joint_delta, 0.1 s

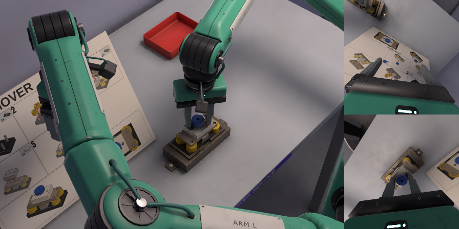R joints 104 24 -96 113 -79 84 -37, 473 -27 98, 0 1 -100, 82 57 1, 37. L joints 117 30 -102 77 -67 97 -134, 661 181 251, 0 0 -100, 0 100 0, 110. Torso joints 539. Camera 172 745 1073, 28 -59 -76, -91 -42 -1

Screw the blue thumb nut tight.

R487501515500492515232500 L500500500499500501500500
